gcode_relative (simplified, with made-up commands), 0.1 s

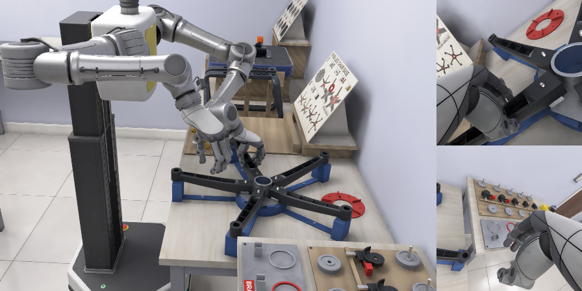R 362 -580 1093, 0 0 -100, 77 -64 0, 39, tips 14 23 134, 25 78 135, 7 79 136, -11 79 131. L 490 -160 854, -3 10 -99, -96 -29 0, 28, tips 15 -29 134, 24 -73 135, 7 -73 135, -12 -73 131. Base. Camera 380 -1512 1620, 0 89 -46, 100 2 4

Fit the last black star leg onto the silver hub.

T1 G91 G1 X0.0 Y0.0 Z0.0 A0.0 B0.0 C0.0 S39.5
T2 G91 G1 X0.0 Y0.0 Z0.0 A0.0 B0.0 C0.0 S12.9
